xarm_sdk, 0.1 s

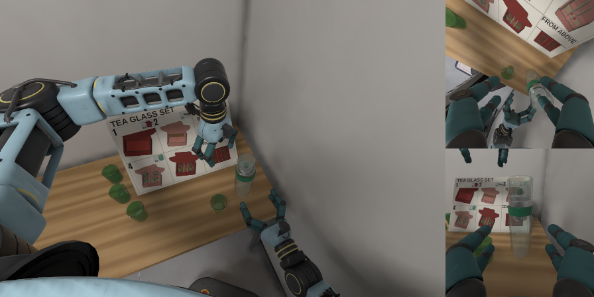R 414 -27 119, 77 64 -5, 64 -77 0, 88, tips 18 -52 131, 19 52 131, -19 52 131, -19 -52 131. L 465 120 271, 0 0 -100, 92 -40 0, 63, tips 19 40 131, 19 -39 131, -19 -40 131, -19 40 131. Base. Head 16 52. Camera 148 1 722, 58 18 -80, 28 -96 -2
right.set_servo_cartesian([414.4, -26.9, 118.8, -175.4, -87.3, 35.1])
right.set_gripper_position(672)
right.move_thumb(18.4, -52.3, 130.7)
right.move_index(18.6, 52.2, 131.0)
right.move_middle(-18.6, 51.9, 130.9)
right.move_ring(-18.6, -51.9, 131.1)
left.set_servo_cartesian([464.7, 120.3, 270.8, 179.9, 0.1, 66.6])
left.set_gripper_position(479)
left.move_thumb(18.7, 39.8, 131.0)
left.move_index(18.6, -39.3, 130.9)
left.move_middle(-18.6, -39.7, 131.0)
left.move_ring(-18.6, 39.8, 130.8)
base.move(0.0, 0.0, 0.0)
head.move(16.3, 52.0)

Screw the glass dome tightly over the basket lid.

right.set_servo_cartesian([414.0, -26.6, 119.1, -176.7, -87.5, 36.4])
right.set_gripper_position(675)
right.move_thumb(18.4, -52.4, 130.7)
right.move_index(18.6, 52.5, 131.0)
right.move_middle(-18.6, 52.1, 130.9)
right.move_ring(-18.6, -52.2, 131.1)
left.set_servo_cartesian([464.2, 120.3, 271.0, 179.9, 0.0, 66.6])
left.set_gripper_position(483)
left.move_thumb(18.5, 39.8, 130.5)
left.move_index(18.6, -39.5, 130.9)
left.move_middle(-18.6, -40.0, 130.9)
left.move_ring(-18.6, 39.5, 130.8)
